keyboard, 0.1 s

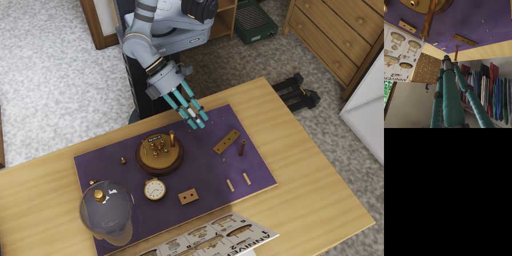R 26 816 553, 60 64 -47, -12 66 74, 35. Base. Camera 975, 0 84 54, 100 0 0

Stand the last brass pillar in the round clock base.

> d23 f6 s2
